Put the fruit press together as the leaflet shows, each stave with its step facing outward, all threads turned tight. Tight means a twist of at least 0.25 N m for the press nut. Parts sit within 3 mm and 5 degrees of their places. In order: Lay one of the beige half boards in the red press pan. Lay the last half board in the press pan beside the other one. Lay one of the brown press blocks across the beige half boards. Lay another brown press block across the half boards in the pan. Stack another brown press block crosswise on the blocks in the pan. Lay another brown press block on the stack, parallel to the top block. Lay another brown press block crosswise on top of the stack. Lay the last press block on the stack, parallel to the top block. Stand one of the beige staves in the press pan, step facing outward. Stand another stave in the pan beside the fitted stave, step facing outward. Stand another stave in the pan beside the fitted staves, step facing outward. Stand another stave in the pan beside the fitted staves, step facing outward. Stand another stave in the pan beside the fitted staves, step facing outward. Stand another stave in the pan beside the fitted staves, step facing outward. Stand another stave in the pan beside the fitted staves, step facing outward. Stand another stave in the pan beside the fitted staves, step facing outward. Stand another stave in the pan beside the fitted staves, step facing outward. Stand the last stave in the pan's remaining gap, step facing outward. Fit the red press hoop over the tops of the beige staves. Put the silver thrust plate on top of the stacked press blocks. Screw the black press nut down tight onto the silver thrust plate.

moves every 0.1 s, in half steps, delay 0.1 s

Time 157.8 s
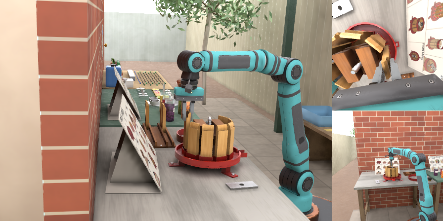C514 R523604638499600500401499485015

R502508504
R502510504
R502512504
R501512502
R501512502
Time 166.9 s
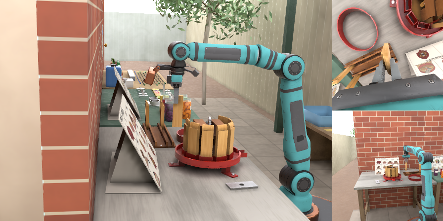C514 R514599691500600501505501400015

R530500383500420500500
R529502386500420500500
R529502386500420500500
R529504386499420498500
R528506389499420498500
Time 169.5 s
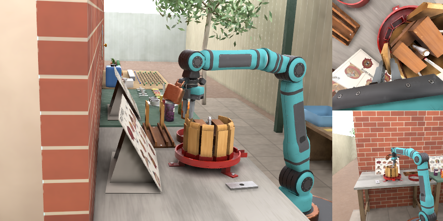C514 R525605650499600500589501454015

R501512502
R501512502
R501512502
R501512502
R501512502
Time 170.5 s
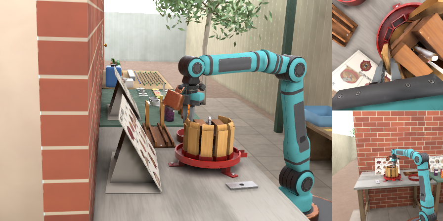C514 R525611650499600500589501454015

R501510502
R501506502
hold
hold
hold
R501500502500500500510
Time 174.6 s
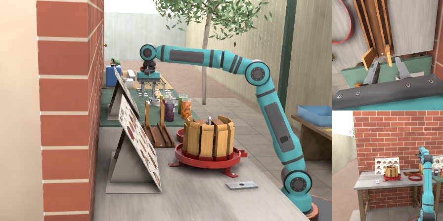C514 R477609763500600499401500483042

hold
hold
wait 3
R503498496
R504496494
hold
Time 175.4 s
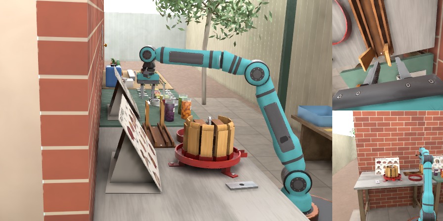C514 R477610763500600500401500485042

hold
hold
R502508499
R502520499
R502542499
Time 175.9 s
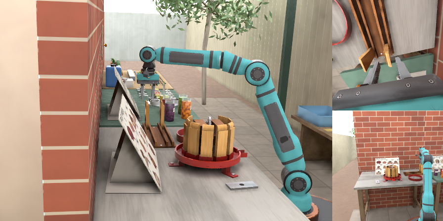C514 R477611763500600500401500485042

R504554498
R504554498
R504542498
R504524498
R502510499502500499460
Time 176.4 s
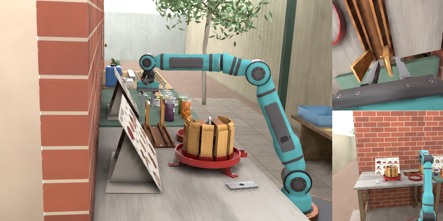C514 R477621763500600500401500485042

R502502499502500499460
R501498497500500500460
hold
R504496498
R504486498
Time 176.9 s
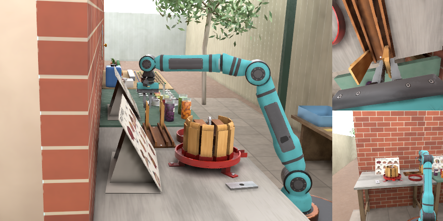C514 R477622763500600500401500485015

R504472498
R505448496500498500500
R507426488500494500500
R519414466500482500500
R532412442500466500500
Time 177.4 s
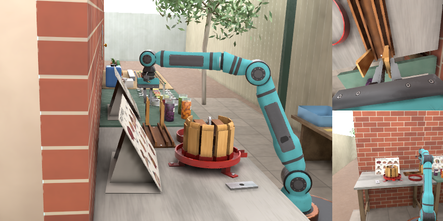C514 R478612761500600500402500481015

R548422412500450500500
R560436391500438500500
R567452376500430500500
R571464372500426500500
R572474369500424500500
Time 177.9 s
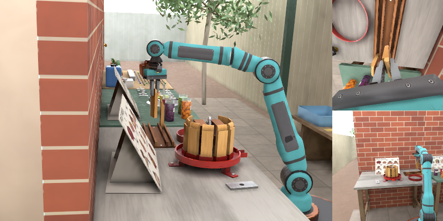C514 R489600740500600500418500442015

R574482369500422500500
R575488366498422501500
R575492366498422501500
R573494367498424501500
R574496369500424500500
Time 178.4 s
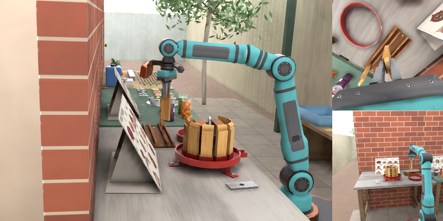C514 R504598713500600501461500408015

R574500369500426500500
R576502368499428498500
R576504368499430498500
R577506369497432499500
R578510371497436499500
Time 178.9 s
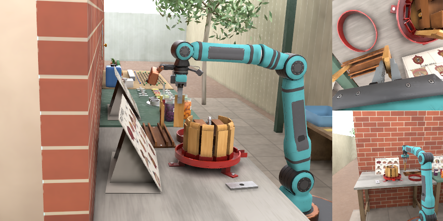C514 R520599686500600501512501401015

R578514376498442501500
R571520390500452500500
R562522408500464500500
R548520434497478499500
R533516457
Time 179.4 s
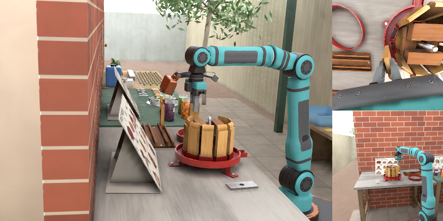C514 R533602666499600501542502409015

R518510478
hold
R504500498500500500500
R503498501
hold
hold
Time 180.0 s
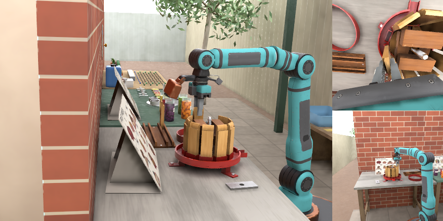C514 R536604662500600500545501411015

hold
hold
R500498504
R501498506
hold
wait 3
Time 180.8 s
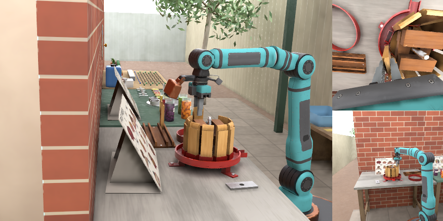C514 R536604663500600500545501411015

R503498501
R503502501
R503506501
R501508502
R501510502
R501512502
R503512501
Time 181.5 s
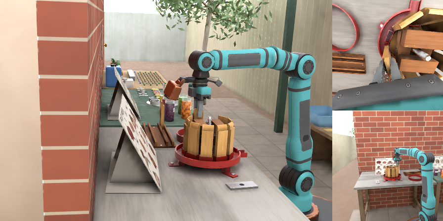C514 R536607663500600500545501411015

R503512501
R503512501
R501512502
R501512502
R501512502
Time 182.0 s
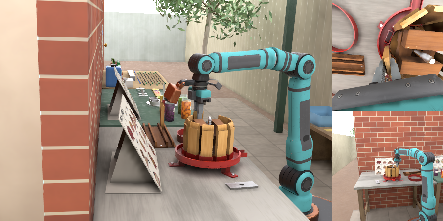C514 R536609662500600501545501411015

R503512501
R503512501
R503512501
R502508504
hold
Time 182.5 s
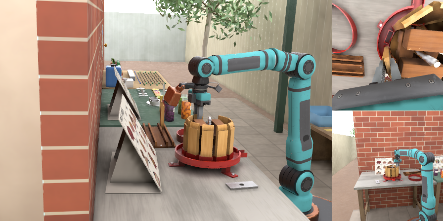C514 R536613662500600500545501411015

hold
hold
R501500502500500500513
hold
hold
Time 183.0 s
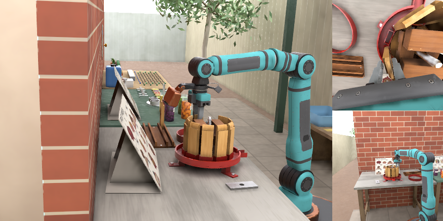C514 R536613663500600500545500411028

R503498501
R503496501
R503488501
R503476501
R501452502
R501424502
R499394507500498500500
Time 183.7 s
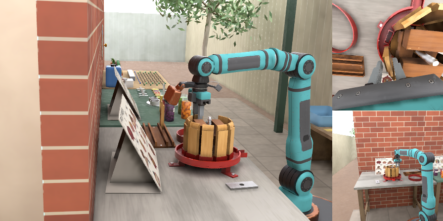C514 R536609663500600500545500411028

R498374514500496500514
R493374532500490500500
R487388551500484500500
R478420578502476499500
R469452602501468497500
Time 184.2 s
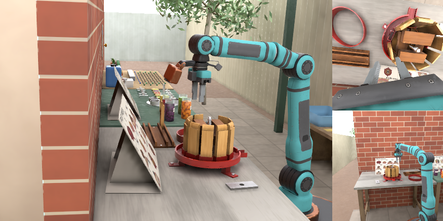C514 R534585668500600500550500414042

R465488619501462497500
R461516630499458498500
R461536635500456500500
R460544637500456500500
R457548636500454500500
